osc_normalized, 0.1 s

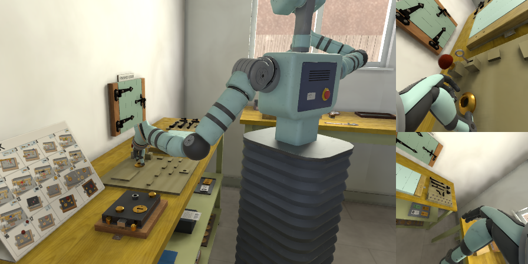R 366 -424 415, 0 0 -100, 100 0 0, 81, tips 13 -10 103, 18 89 104, 3 90 105. L 436 459 9, 2 0 -100, -100 8 -2, 31, tips 12 -9 91, 13 -69 91, 6 -36 62. Base. Camera -632 953 478, 77 -59 -27, -60 -80 2

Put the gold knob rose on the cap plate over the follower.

[0.000, 0.000, 0.000, 0.000, 0.000, 0.000, -1.00, 0.000, 0.000, 0.000, 0.000, 0.000, 0.000, 0.000, 0.000, 0.000, -0.001, 0.001, -0.021, 0.000, 0.000, 0.000, 0.22, 0.000, 0.000, 0.000, 0.000, 0.000, 0.000, 0.000, 0.000, 0.000, 0.000, 0.000, 0.000]
